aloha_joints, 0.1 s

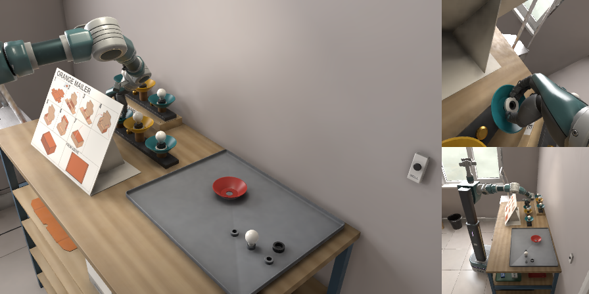R joints 25 102 -67 77 -13 46 76, 353 -579 82, 8 -1 -100, 80 60 6, 31, tips 15 16 124, 24 61 125, 6 63 126, -10 42 58, -22 41 52. Torso joints 790. Base. Camera -1075 -285 787, 76 -40 -52, -45 -89 3
[0.433, 1.774, -1.173, 1.348, -0.228, 0.802, 1.335, 0.32, 0.015, 0.016, 0.124, 0.024, 0.061, 0.125, 0.006, 0.063, 0.126, -0.010, 0.042, 0.058, -0.022, 0.041, 0.052, 0.790, 0.000, 0.000, 0.000]

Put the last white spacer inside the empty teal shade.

[0.387, 1.742, -1.092, 1.308, -0.350, 0.855, 1.464, 0.17, 0.016, 0.025, 0.123, 0.024, 0.058, 0.124, 0.006, 0.059, 0.124, -0.011, 0.042, 0.057, -0.021, 0.040, 0.053, 0.790, 0.000, 0.000, 0.000]
